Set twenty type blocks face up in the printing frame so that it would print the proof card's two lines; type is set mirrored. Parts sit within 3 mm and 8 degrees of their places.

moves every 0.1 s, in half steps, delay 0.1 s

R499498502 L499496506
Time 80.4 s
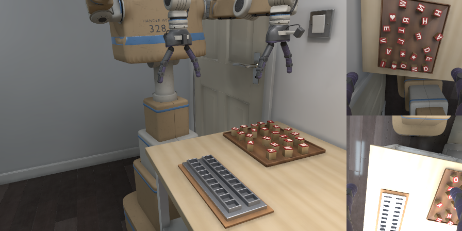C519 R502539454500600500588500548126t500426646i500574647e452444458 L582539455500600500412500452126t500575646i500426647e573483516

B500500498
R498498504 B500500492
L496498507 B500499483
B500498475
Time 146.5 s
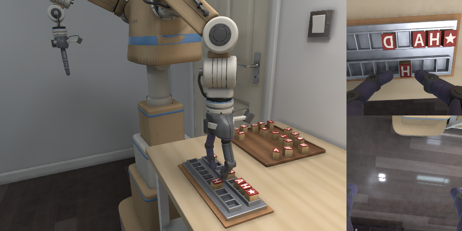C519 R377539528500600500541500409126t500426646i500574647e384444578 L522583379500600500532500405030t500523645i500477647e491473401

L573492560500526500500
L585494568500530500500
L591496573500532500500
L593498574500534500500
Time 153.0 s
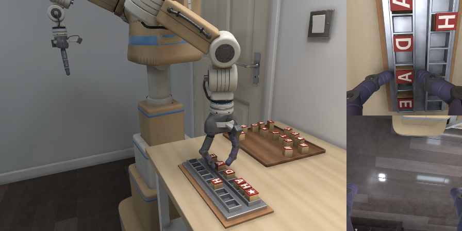C519 R377539528500600500541500409126t500426646i500574647e384444578 L527589398500600500406500466033t500525646i500476647e486485402

L503460504500502500500i500501500
L518468509500504500500t500496499i500507498
L540480518500508500500t500499500i500501500
L571488532500512500500t500496499i500505499
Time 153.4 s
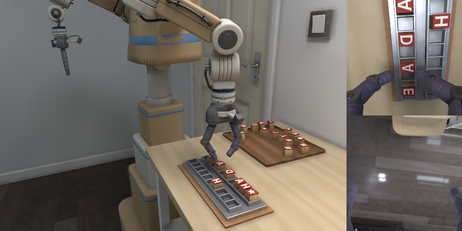C519 R377539528500600500541500409126t500426646i500574647e384444578 L529583399500600500405500468028t500523646i500479646e485481402

L598492541500516500500t500501501i500498501
L612494548500520500500
L620496552500522500500
L620502552500522500500
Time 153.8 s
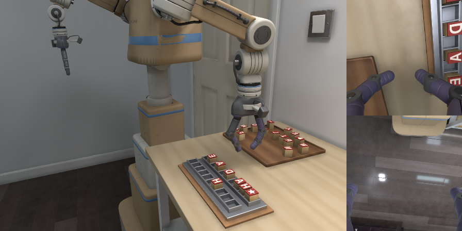C519 R377539528500600500542500409126t500426646i500574647e384444578 L549582408500600500402500480029t500523646i500478647e502484400

L620506552500522500500
L617512548500520500500
L605516545500518500500
L582514537498514499500
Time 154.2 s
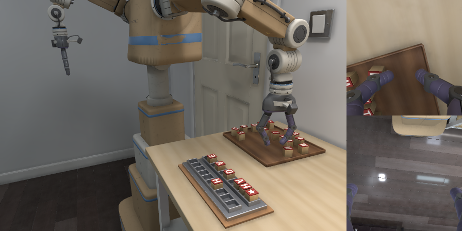C519 R377539528500600500541500409126t500426646i500574647e384444578 L574584417499600500400500495030t500524646i500478647e529483405

L555510528498510499500e558500536
L529506514
L509500505501502498500
L501496503
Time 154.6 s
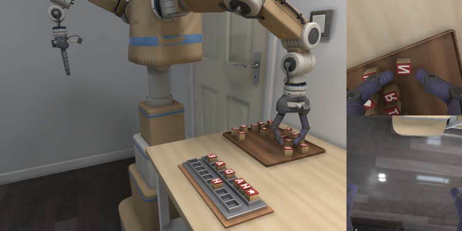C519 R377539528500600500541500409126t500426646i500574647e384445578 L584587422500600500400500501030t500524646i500477647e544482412

hold
L501500503
L502510501
L500522500500498500500
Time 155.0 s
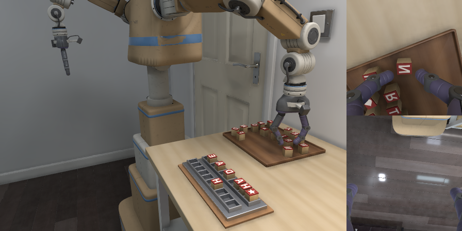C519 R377539528500600500542500409126t500426646i500574647e384444578 L584587422500600500400500502030t500524646i500477647e544482412

L500526500
L500522500t500494500i500505500
L499514502e500510504
Lt500497499i500503499e498510499
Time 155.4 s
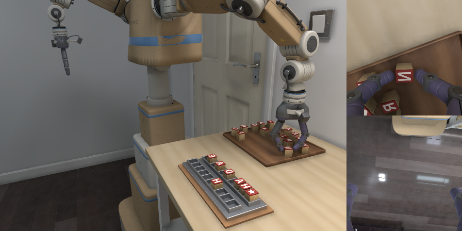C519 R377539528500600500541500409126t500426646i500574647e384444578 L584593421500600500400500501025t500521647i500479647e546483414

L499500502t500494498i500510497
Lt500490496i500515494
L501498503t500489496i500516494
hold
